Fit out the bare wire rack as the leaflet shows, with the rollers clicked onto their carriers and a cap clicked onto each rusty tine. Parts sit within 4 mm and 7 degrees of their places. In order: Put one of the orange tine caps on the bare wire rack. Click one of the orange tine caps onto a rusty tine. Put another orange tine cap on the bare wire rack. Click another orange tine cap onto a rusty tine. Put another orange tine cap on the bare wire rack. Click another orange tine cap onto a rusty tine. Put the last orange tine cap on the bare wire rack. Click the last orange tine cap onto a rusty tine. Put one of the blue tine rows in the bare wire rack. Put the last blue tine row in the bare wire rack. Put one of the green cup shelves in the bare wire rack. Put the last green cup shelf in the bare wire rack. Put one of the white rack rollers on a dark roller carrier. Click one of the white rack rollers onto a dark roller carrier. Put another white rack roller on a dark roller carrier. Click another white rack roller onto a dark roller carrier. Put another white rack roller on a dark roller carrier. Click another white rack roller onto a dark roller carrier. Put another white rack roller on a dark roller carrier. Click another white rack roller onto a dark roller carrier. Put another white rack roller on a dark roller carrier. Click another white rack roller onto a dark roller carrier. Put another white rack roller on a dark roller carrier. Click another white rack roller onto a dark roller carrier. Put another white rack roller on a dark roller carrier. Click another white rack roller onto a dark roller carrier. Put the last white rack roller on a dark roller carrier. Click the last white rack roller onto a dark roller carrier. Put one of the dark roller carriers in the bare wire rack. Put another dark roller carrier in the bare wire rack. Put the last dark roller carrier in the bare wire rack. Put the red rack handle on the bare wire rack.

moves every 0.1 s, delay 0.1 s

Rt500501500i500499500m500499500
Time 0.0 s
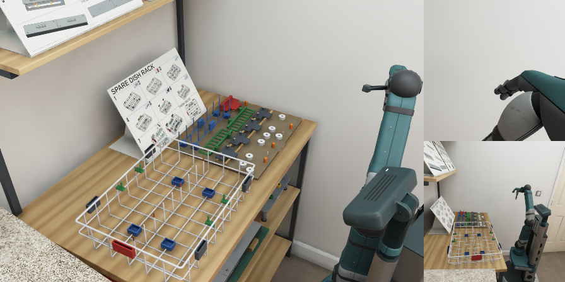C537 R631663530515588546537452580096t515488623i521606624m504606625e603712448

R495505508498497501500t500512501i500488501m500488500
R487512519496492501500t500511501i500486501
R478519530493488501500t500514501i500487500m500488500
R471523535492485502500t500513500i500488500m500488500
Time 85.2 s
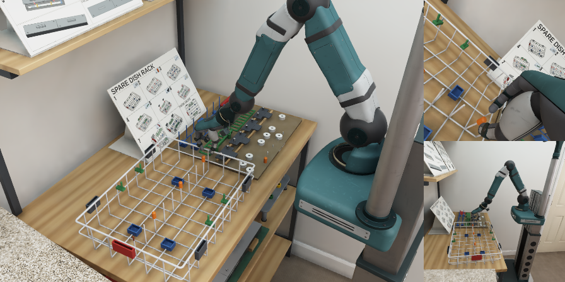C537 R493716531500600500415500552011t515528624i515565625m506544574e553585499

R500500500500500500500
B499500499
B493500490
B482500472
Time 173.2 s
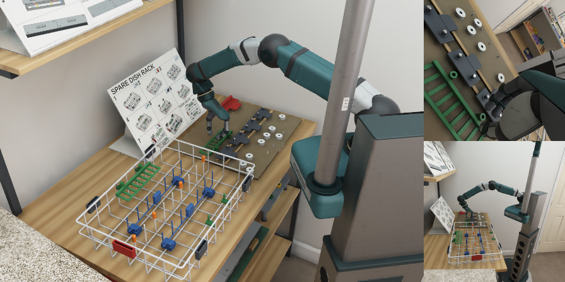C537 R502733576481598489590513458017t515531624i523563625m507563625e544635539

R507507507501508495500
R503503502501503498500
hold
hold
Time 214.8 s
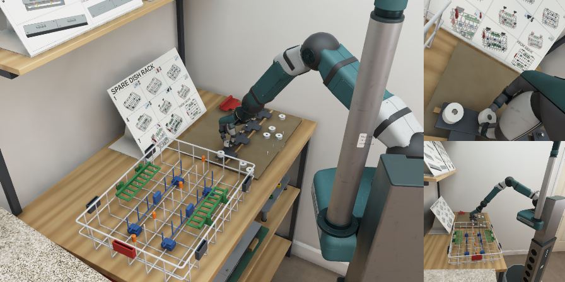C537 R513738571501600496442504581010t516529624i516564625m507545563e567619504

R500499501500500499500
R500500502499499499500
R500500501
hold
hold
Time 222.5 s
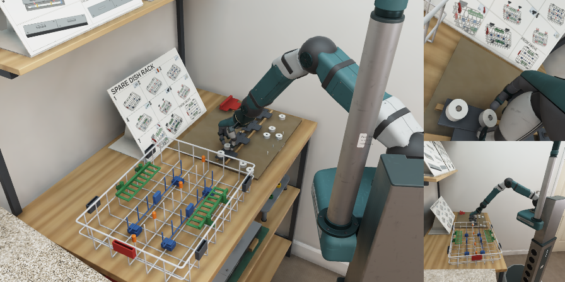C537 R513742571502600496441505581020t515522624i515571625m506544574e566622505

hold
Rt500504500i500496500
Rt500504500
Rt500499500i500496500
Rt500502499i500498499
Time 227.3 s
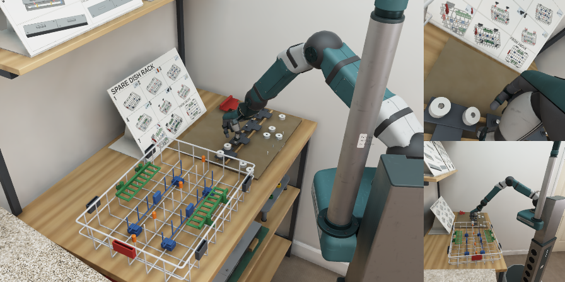C537 R518736576501600496445504583020t515522624i515572625m507543574e570618506

R540502533501508500500
R541502531501508500500
R542502530501508500500
R543503529501508500500
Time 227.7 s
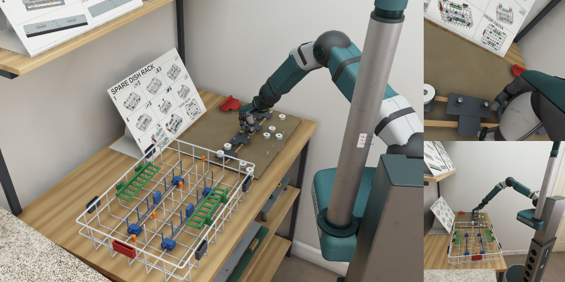C537 R533736589501600497455503589020t515522624i515572625m507543574e577620511

R543502527502508501500
R543502524502508500500
R540502521501507500500
R534501518501506500500
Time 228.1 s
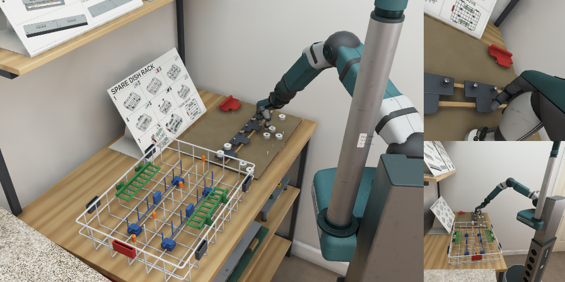C537 R548737599500600499464501593020t515522624i515572625m507543574e585622516

R524501512501504500500
R512500506
hold
hold
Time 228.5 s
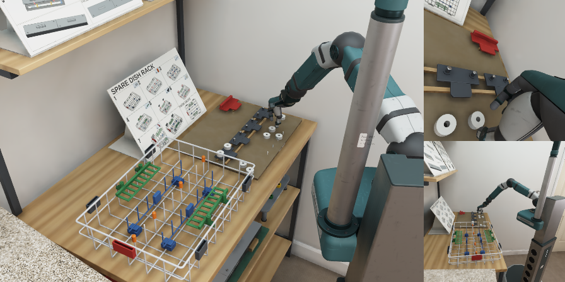C537 R560738605500600500471500596020t515522624i515572625m507543574e590624518

R501500500
R499504500
R495510499
R494516499500499500500
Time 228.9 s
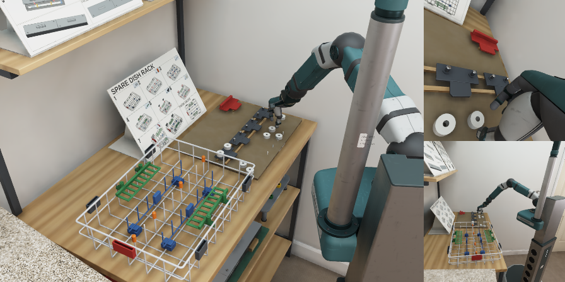C537 R560739605500600500471500596020t515522624i515572625m507543574e590624518

R496518499
R499515499
hold
hold
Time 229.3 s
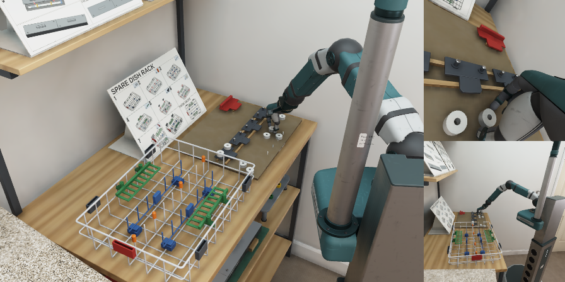C537 R558745605500600500470500595020t515522624i515572625m507543574e589629520

hold
Rt500504501i500495500
hold
R500500500t500504500i500495500
Rt500505500i500495500
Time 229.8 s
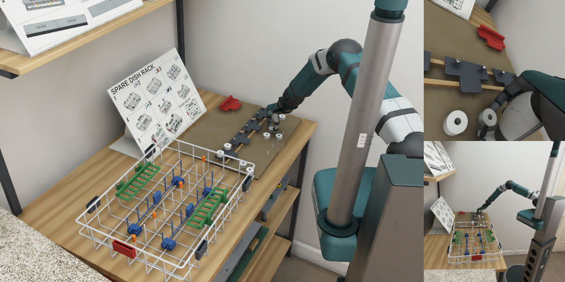C537 R558745605500600500470500595016t515525625i515568625m507543574e589629520

Rt500505500i500495500
Rt500501500i500498500
Rt500505498i501494498m500500499
Rt501510497i502489497m500500497
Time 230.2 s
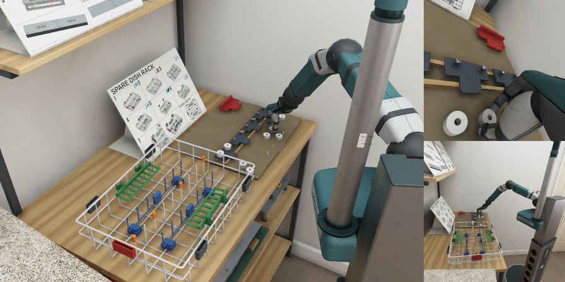C537 R558745605500600500470500595012t515527625i515566626m507543574e589629520

Rt501513496i502487496
Rm500500497
Rt501513497i502487496m500500497
Rm500500497
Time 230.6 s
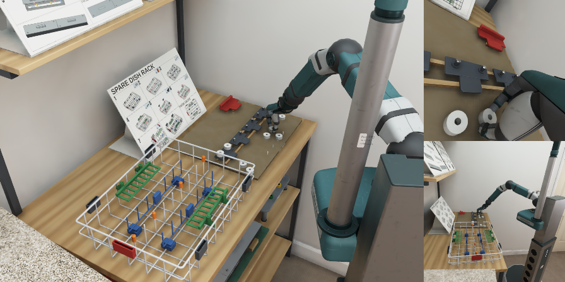C537 R558745605500600500470500595010t516529624i516565625m507543571e589629520

Rm500500497
hold
Rm500500497
R499493500
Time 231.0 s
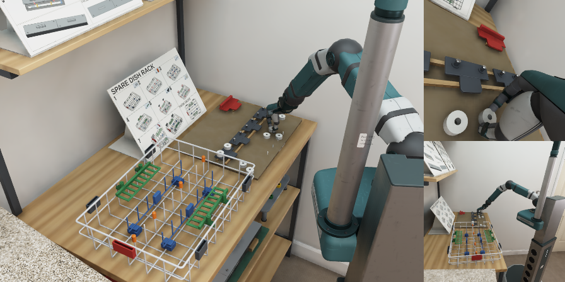C537 R558745605500600500470500595010t516529624i516564625m507544567e589629520

R497482500m500500497
R486475501500498500500
R469477501500495500500
R455482501500493500500m500501499
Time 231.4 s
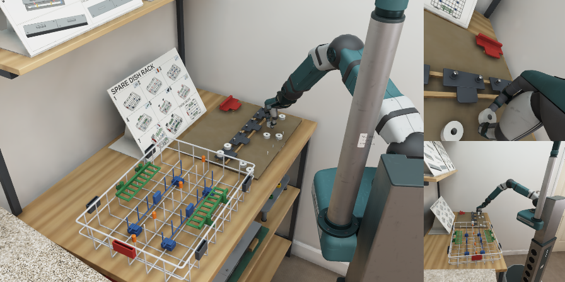C537 R555738605500600500468500595010t516529624i516564625m507544564e588626518

R448486500500492500500
R455494499500493500500
R468506498500495500500
R482513498
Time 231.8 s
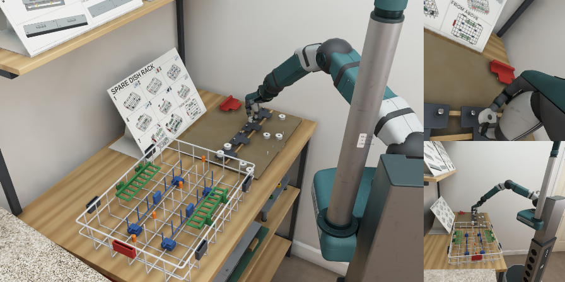C537 R536734605500600500459500591011t516529624i516564625m507544563e581628516

hold
R498502499
hold
hold
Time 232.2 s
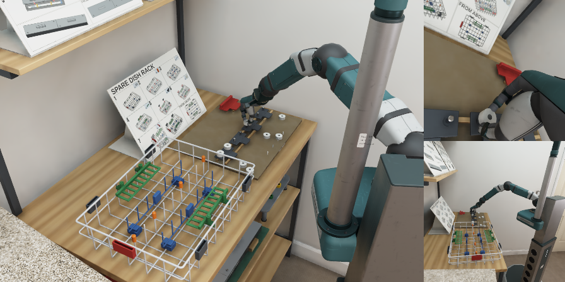C537 R533737605500600500458500591011t516529624i516564625m507544563e578631517

R499501501499500500500
R499501502499501500500
hold
hold
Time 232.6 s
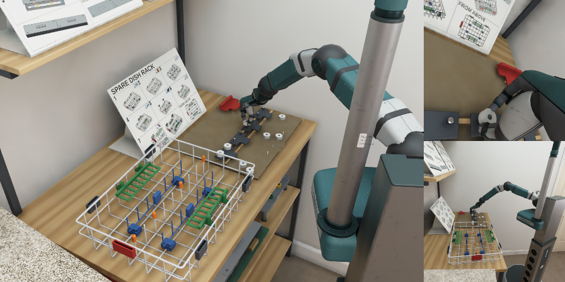C537 R533737605500600499458501591011t516529624i516564625m507544563e578632517

hold
R501501500499500500500
R501501501
hold
R501500500500500500500
hold
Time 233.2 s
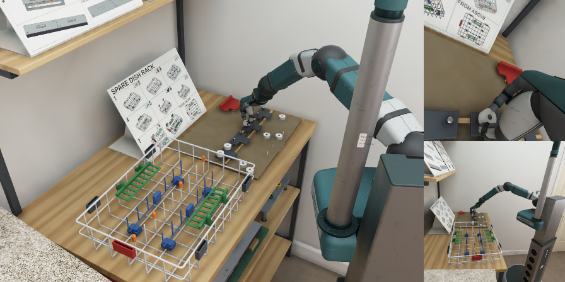C537 R533738606500600498459502591011t516529624i516564625m507544563e578633517

hold
R500501500
R500503500
R500504500
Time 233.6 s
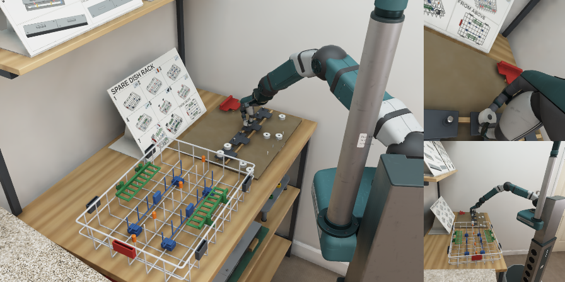C537 R533738605500600498459502591011t516529624i516564625m507544563e578633517

R500504500
R500503500
R500503500
R500502500
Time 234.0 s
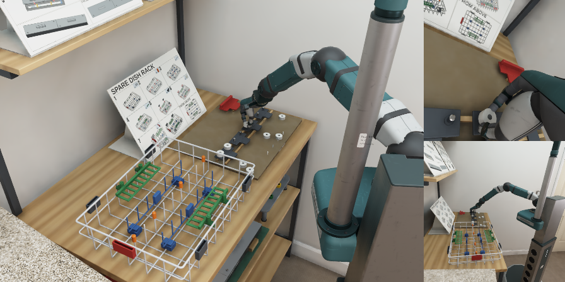C537 R533740605500600498459502591011t516529624i516564625m507544563e578634517

hold
hold
R500502500t501509498i501490498
R500503500t500503499i500497499
R500501500t500499500i500501500
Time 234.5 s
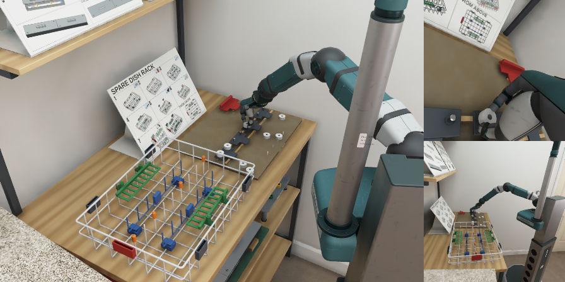C537 R533740605500600498459502591011t516528624i516565625m507544563e578635518

R500498499t500497500i501503500
R500493499503500501500t500497500i501503500
R500491499505499502500i500502500
R500492499t500498500m500499503
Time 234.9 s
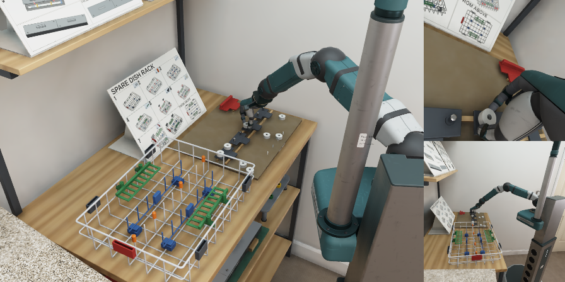C537 R533740605500600499459500591015t516526624i516568626m507544563e578634517

R500497499502500501500i499501500m500500506
Rt499499500m500500506
R500500500500500500500m499500506
Rm499499505
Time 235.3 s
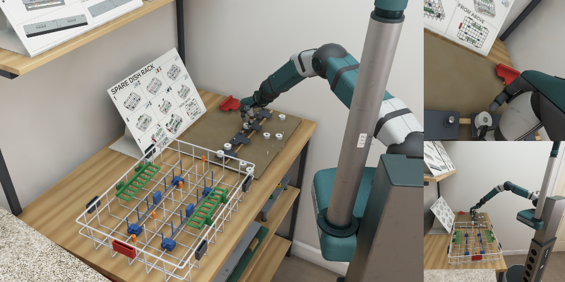C537 R533738605498600503458496591017t516524624i515569625m507544568e578631517

hold
Rt500506500i500494500m500500503
Rt500512500i500488500
Rt500512500
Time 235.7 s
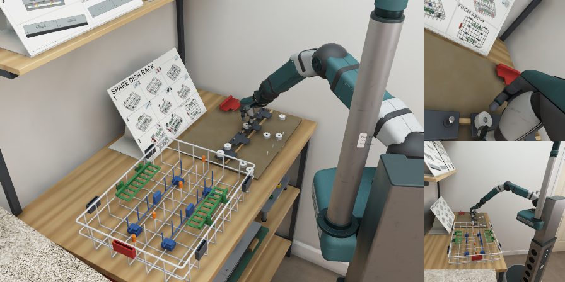C537 R533738605498600503458497591016t515525624i515568626m506543573e578631517

Rt500505499i500494498m500501500
Rt502515495i503484494m500500497
Rt501503499i501495499m500500499
Rt501513495i502487495m500500498
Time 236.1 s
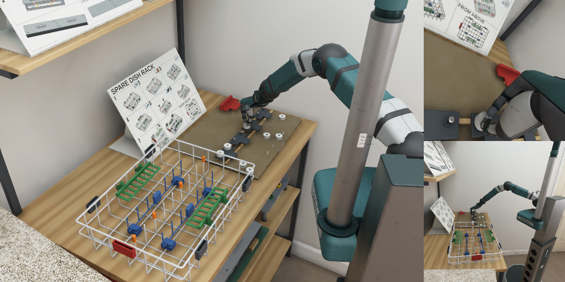C537 R533738605498600503458497591000t516538623i517554623m506544574e578631517

Rt501515494i502485494m500500497
Rt500508497i501493497
Rt500499501i500501501m500500497
Rt500495502i499506502m500500504
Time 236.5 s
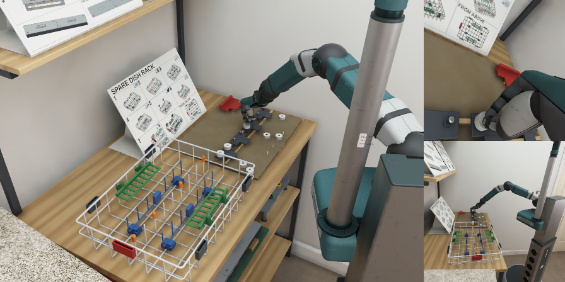C537 R533738605498600503458497591000t515540622i517551623m506544570e578631517

Rt500498501i500503501m500500502
Rt500497501i500505501m500499503
Ri500503501m500500502
Rt500499501
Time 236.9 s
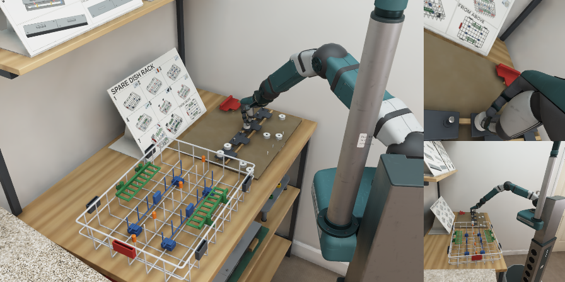C537 R533738605498600503458497591000t515537624i517556625m506543573e578631517

Ri499500500
Rt500501500
R500501500
R500502500
R500504500
R500506500
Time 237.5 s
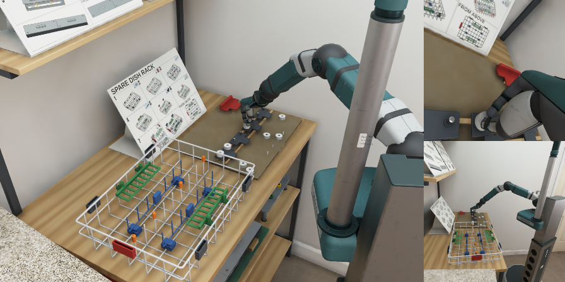C537 R533738605498600503458497591000t515537624i516557625m506544574e578632517

R500508500
R501510500
R501513500i500501501
R501515500
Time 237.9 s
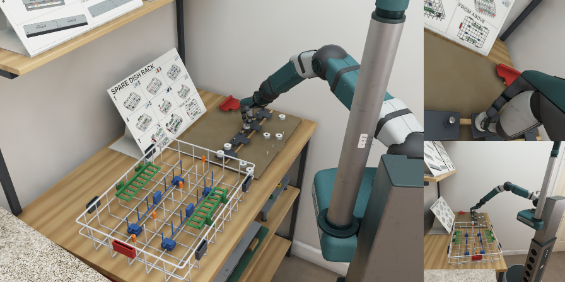C537 R533739605498600503458496591000t515536624i516556625m506544574e578632517

hold
R501514499
R501510499i499503501
R501505499
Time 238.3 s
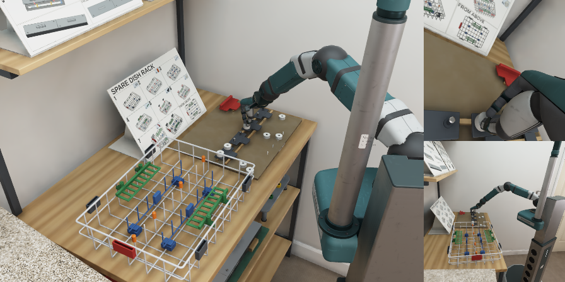C537 R533739605498600504458496591000t515536624i516555625m506544574e578633517

R501502500t500502500
R501499500t500501500i500503500
R500498500i500501500
R500498500i500499499
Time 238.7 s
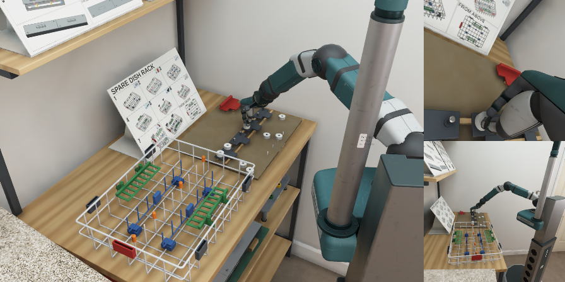C537 R533739605498600503458497591000t515537624i516558626m506544574e578632517

Rt500499500
hold
Rt500493500i499506500
R500500501497500499500t500485500i499515500
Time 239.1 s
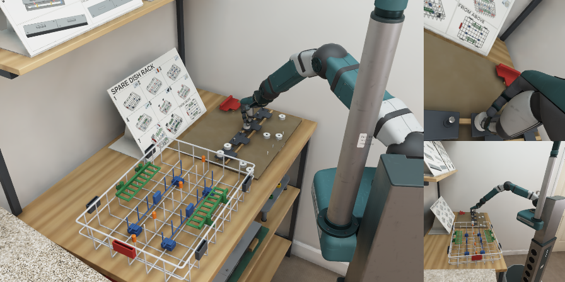C537 R533738605498600503458497591000t515537624i516557625m506544574e578631517

R500500501495501498500
hold
hold
R501500500
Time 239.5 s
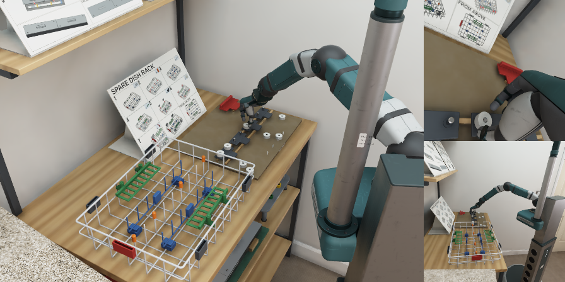C537 R533738605500600498459501591019t515523624i515571625m506544574e578633517

hold
hold
R500501500
R500502500
R500503500
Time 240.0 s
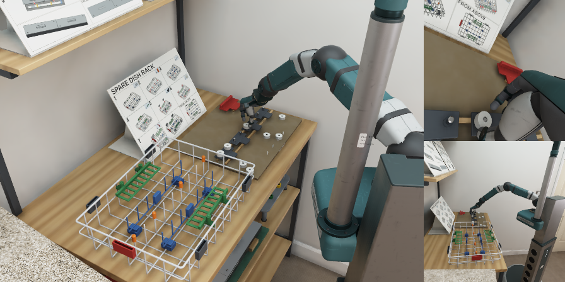C537 R533738605500600498459501591020t515522624i515571625m506544574e578633517

R500505500
R500506500
R500506500
R500505500
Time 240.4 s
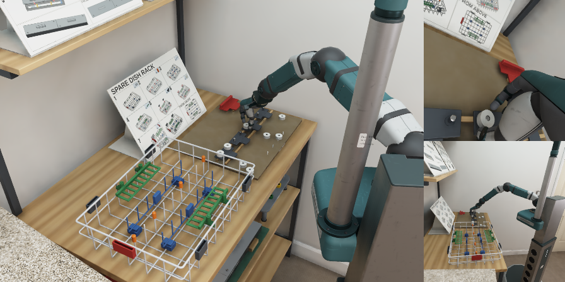C537 R533740605500600498459501591020t515522624i515571625m506544574e578634517

hold
hold
hold
Rt500506500i500496500
hold
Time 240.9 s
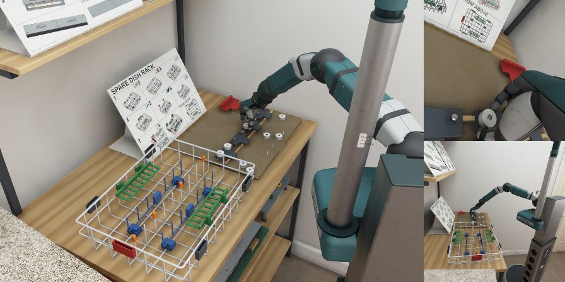C537 R533741605500600499459501591020t515522624i515571625m506544574e578635518

Ri500496500
Rt500504500i500496500
Rt500504500i500496500
Rt500499500i499500500
Rt500503499i500496499m500500499
